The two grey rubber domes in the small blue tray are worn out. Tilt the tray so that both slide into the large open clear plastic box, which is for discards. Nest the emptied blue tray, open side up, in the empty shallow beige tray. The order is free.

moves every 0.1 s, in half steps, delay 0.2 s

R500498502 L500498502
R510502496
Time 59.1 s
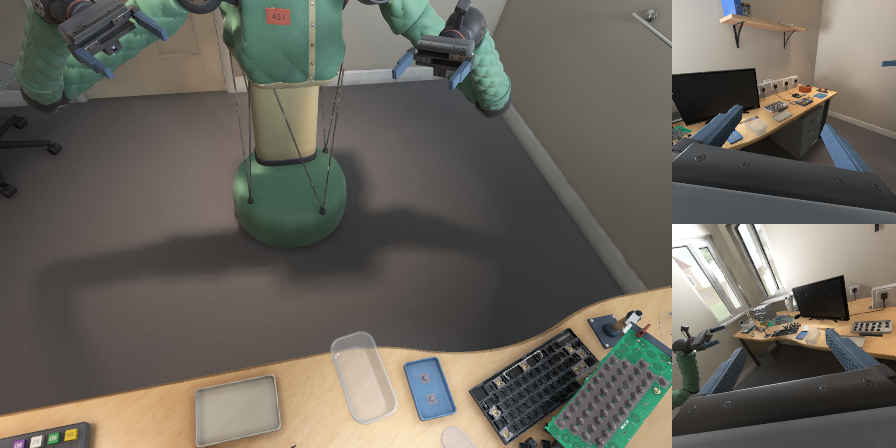C554 R422602411580507440440517422110e308688495 L551612423445507417420524555110e648695529

R526510486502502502493
R550524470505504505500 L503498504
R570536456505506507494
R577540451505506507500
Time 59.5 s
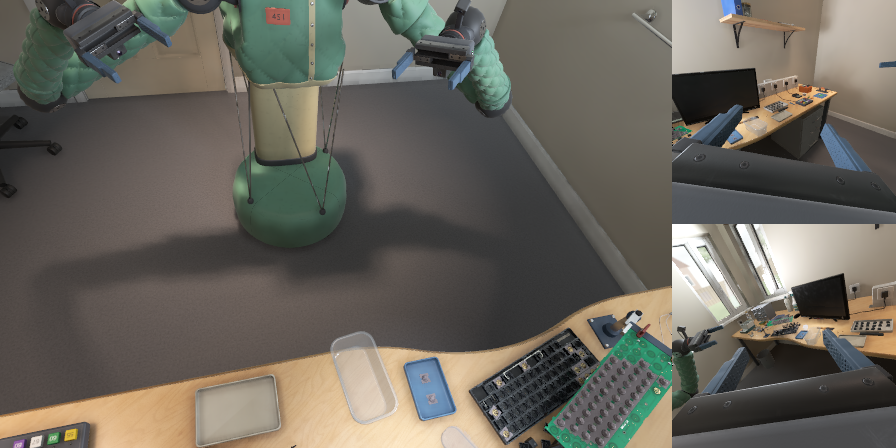C554 R425604409579508439439517423103e307687494 L551612422445507417420523555110e648695529

R573536452507506505500e495438434
R566534455507506505495e515464427
R566536455507506505500
R573540452507506507494
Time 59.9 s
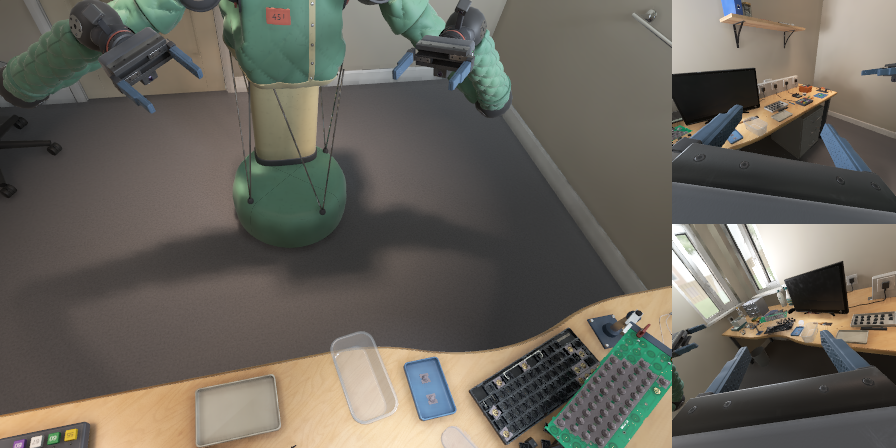C554 R442613397576515436435518427092e306673479 L551612422445507417420523555110e648695530

R581542447507506507500
R586544444508506509494
R585544446509506509500
R585544446509508509494
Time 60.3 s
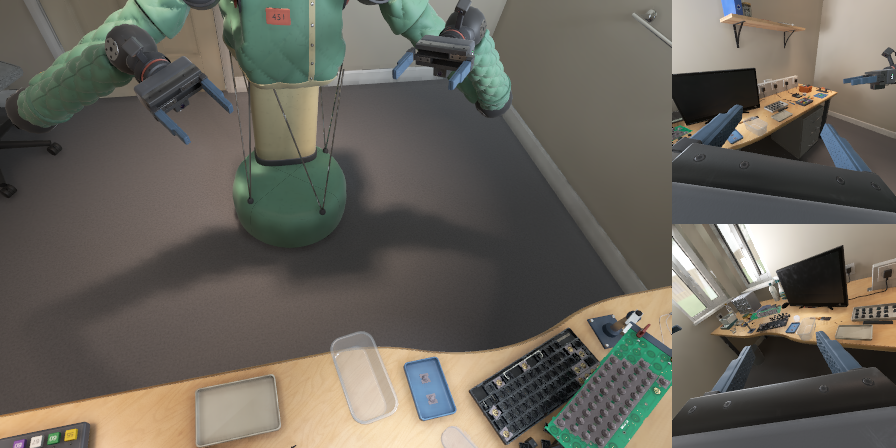C554 R457622386572522434431518430080e322682459 L551613422445507417420523555110e648695529

R584546444509508509500 L499496504
R584546444509508509493
R584548442509508509500
R582548444509508509493e596522444
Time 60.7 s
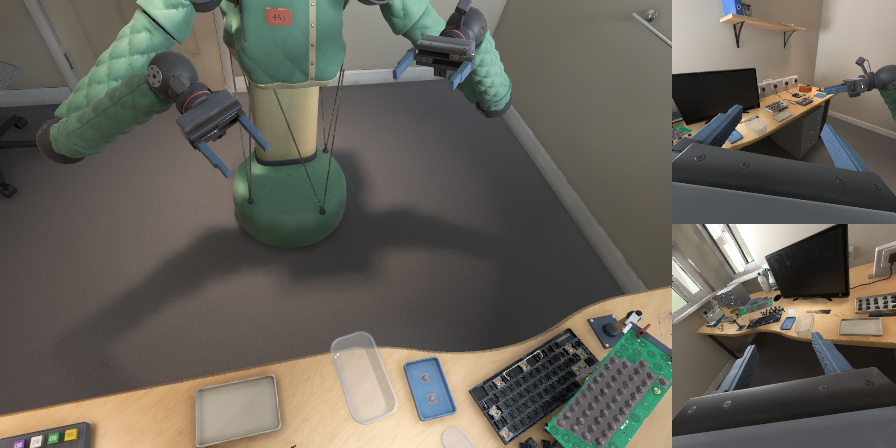C554 R475632374567531432426519435067e344690443 L551612423445507417420523555110e648695529

R580546445509508509500e593516449
R582546442509510509493e597514450
R580546445509510509500
R580546445509510509493
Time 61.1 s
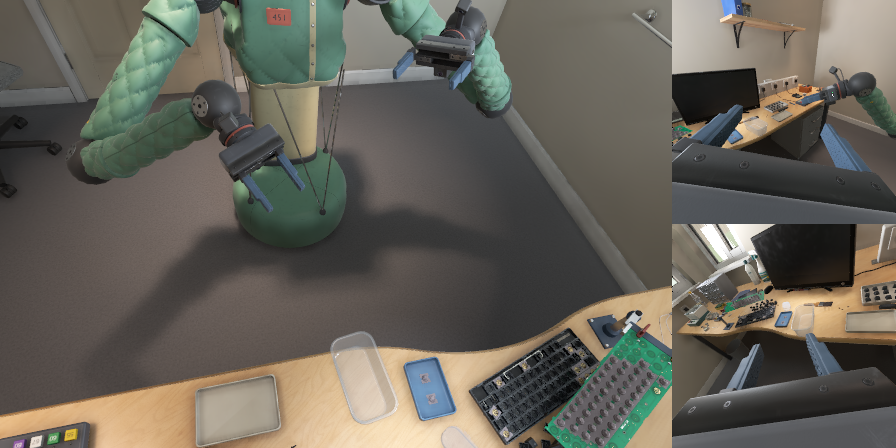C554 R493642362561540431421518441053e363694432 L551613423445507417420523555110e648695529

R578546445509510509500 L498498502
R578548443512510510491
R578548443512510510500
R580550443512510510492
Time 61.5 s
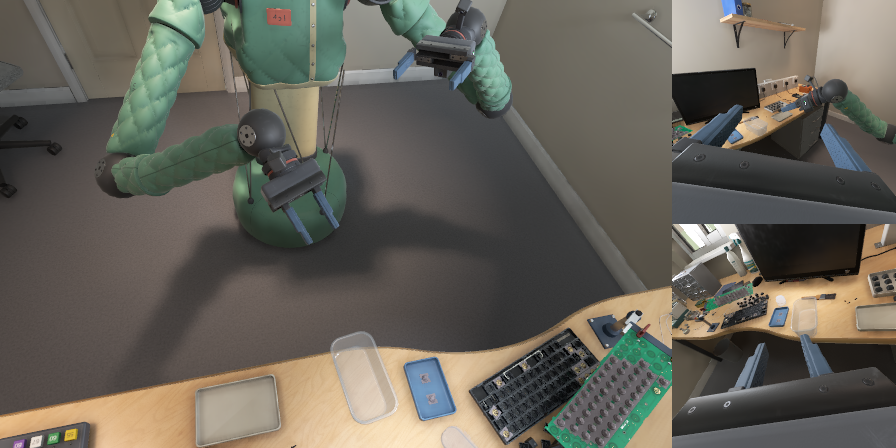C554 R510653350553549431416517448037e383695424 L552613423445507417420523555110e648695530

R578548445512510510500
R578548445512510510493
R578548445514512512500
R576550445514512512500
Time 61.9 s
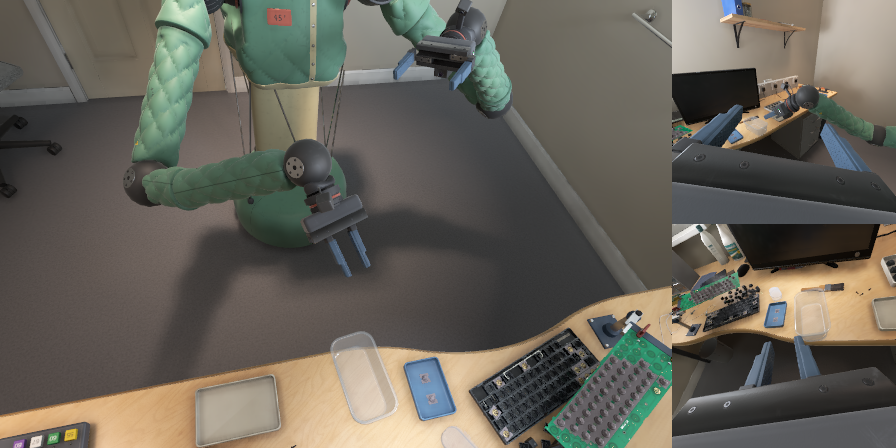C554 R527663338544559432412514455022e402693418 L552613423445507417420523555110e648695529

R578550445514512512500e590450465
R576552445514514514500e571414452
R574550444517514516500e577398449
R574552446519516515500e595402460
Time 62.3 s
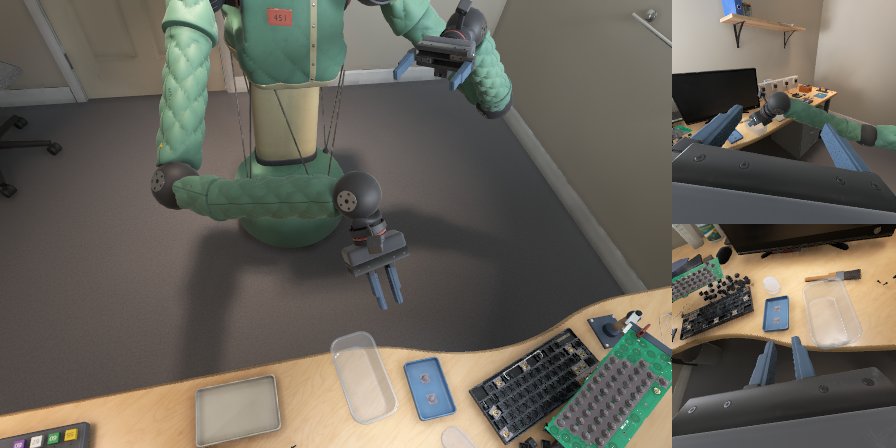C554 R543675326532569435407510464022e419683411 L552613423445507417420523555110e648695529

R575554448519516515500e613404470
R571552448519518517500e631414485
R563546453516514514500 L496496503
R556540461
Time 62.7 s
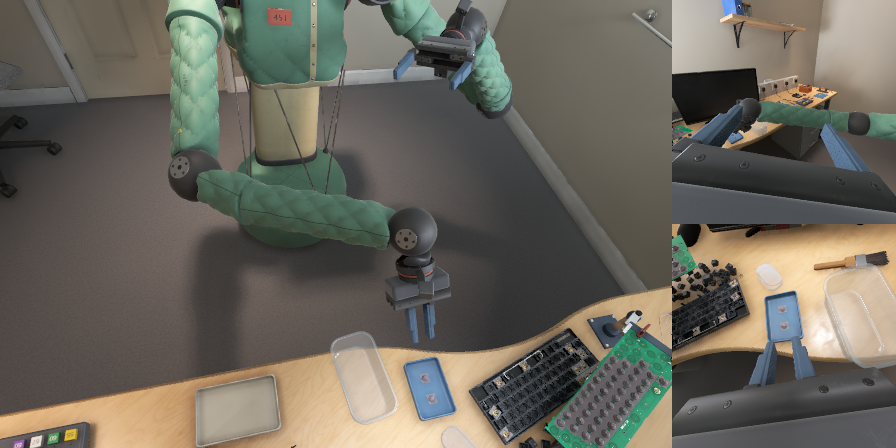C554 R559686315516580442403502476022e440664405 L552613423445507417420523555110e648695529

R540530471502502502500
R527520479
R513510490 L496496503
hold
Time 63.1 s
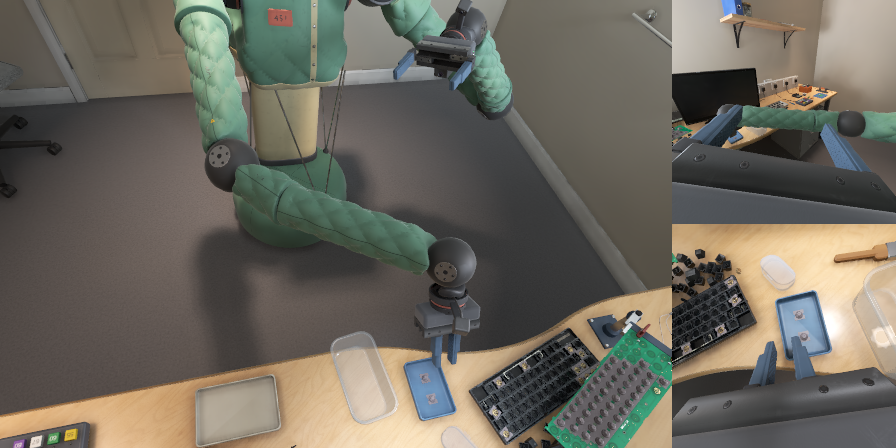C554 R569694308511583445402499480022e456659407 L552613423445507417420523555110e648695528

R498498500
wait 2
R498496502
hold
R496494503
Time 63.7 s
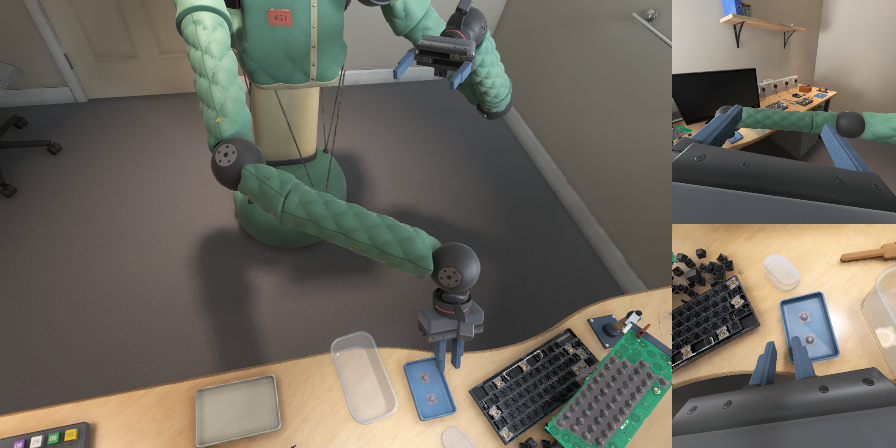C554 R570694308511583445402499479022e458659407 L552613423445507417420523555110e648695529

R494492503
hold
hold
hold
R496514499
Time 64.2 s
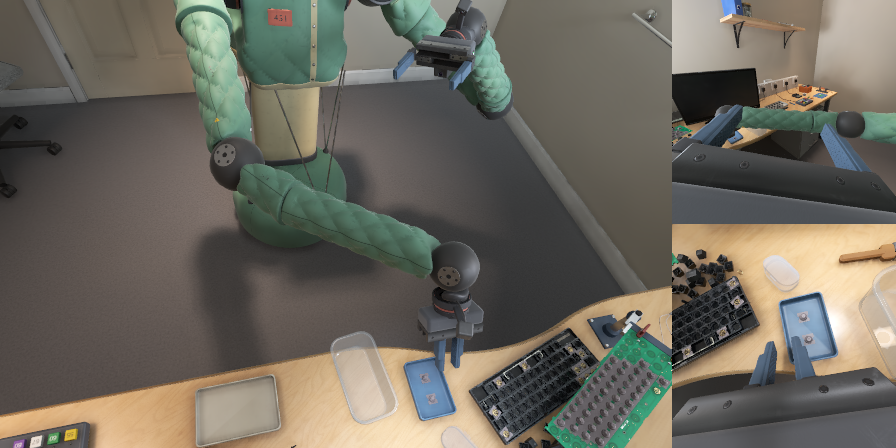C554 R570694308511583445402500479022e457659407 L552613423445507417420523555110e648695528

R495530497502500498500
R493536497
R496526499
R496514503
R498506502e517492503
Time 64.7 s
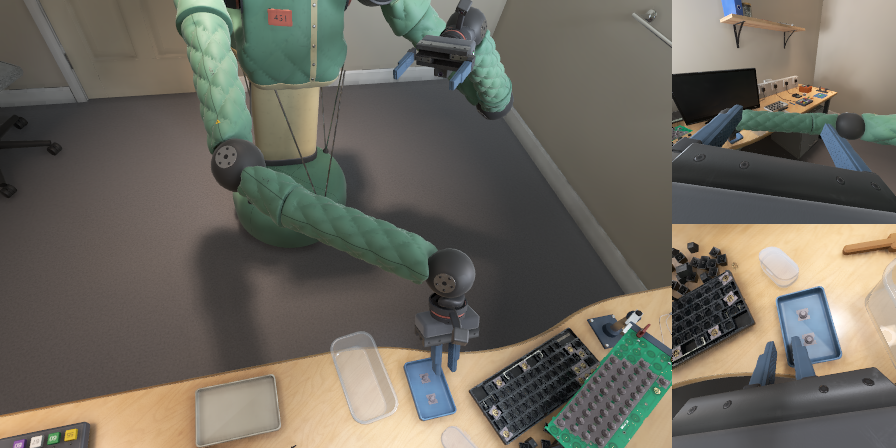C554 R569700307512583446402501479022e457661408 L552613423445507417420523555110e648695529

R498500502
hold
hold
R498496502500500500478
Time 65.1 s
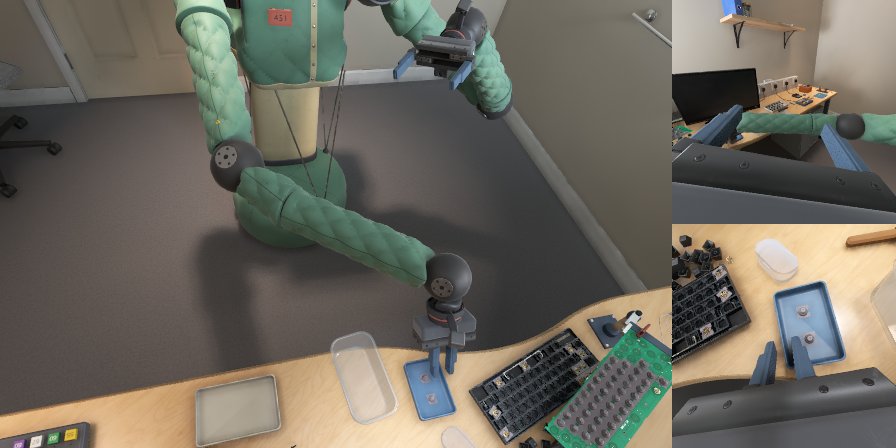C554 R569702307512583445402500479022e457661407 L552613423445507417420523555110e648695529

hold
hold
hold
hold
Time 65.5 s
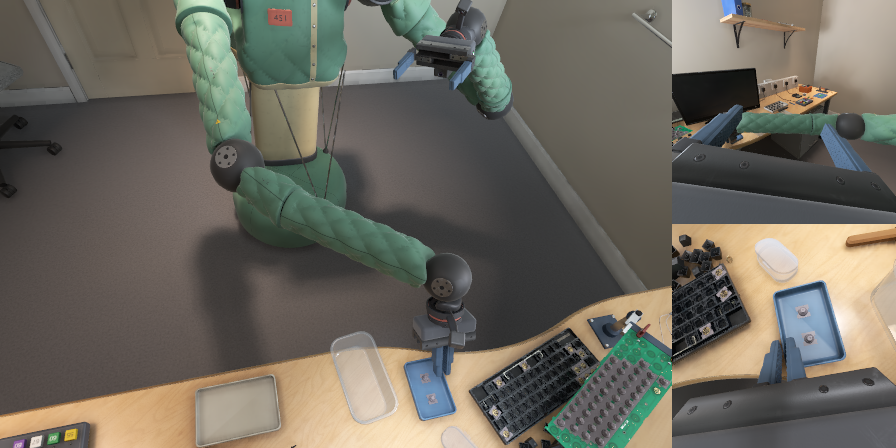C554 R569702307512583446402500479002e457661407 L552613423445507417420523555110e648695529

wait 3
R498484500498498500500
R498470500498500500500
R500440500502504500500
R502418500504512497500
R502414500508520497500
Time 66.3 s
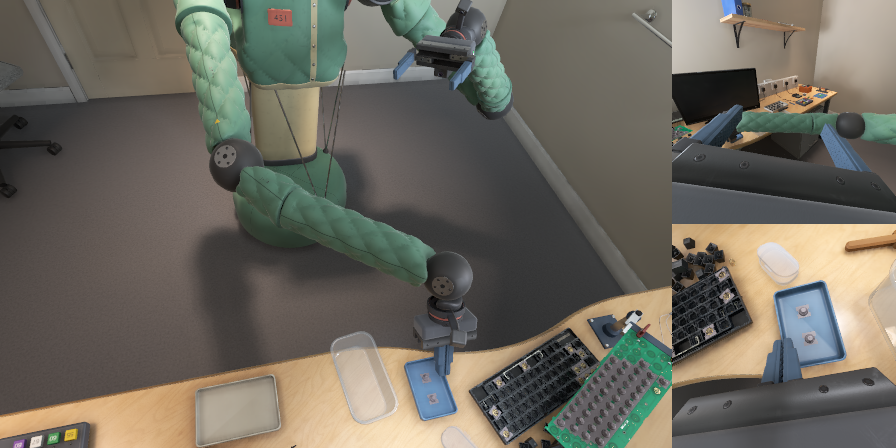C554 R569699307512583445402500479002e457658407 L552613423445507417420523555110e648695529

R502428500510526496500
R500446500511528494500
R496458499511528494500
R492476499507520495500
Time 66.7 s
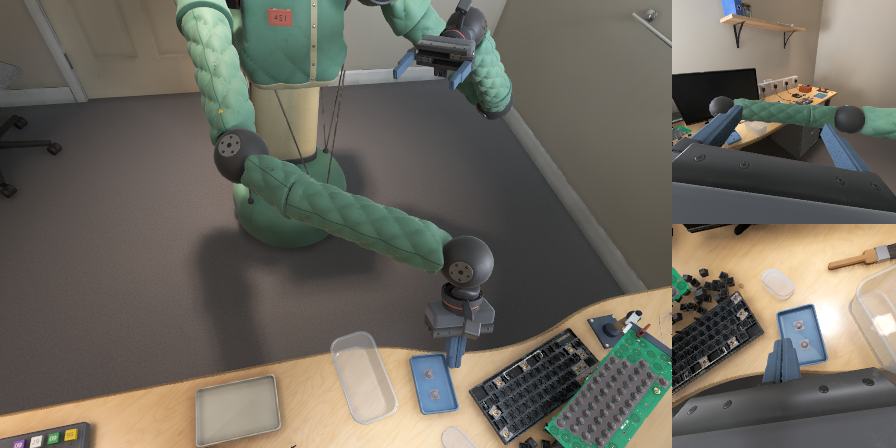C554 R570683306506586449400503494000e464649406 L552613423445507417420523555110e648695529

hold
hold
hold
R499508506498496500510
